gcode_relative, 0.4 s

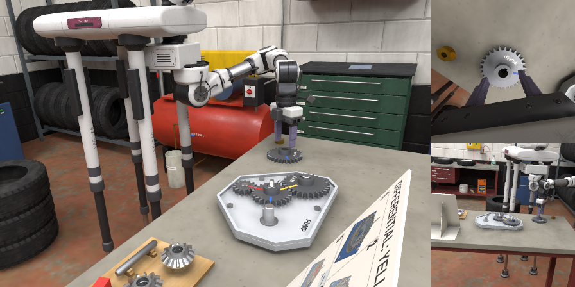R 595 -80 60, 0 0 -100, 71 -70 0, 63. Base. Camera 724 -1100 429, -32 88 -34, 94 33 -4

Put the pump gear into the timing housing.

G91 G1 X1.8 Y0.5 Z-28.9 A0.0 B0.0 C0.0 S23.4
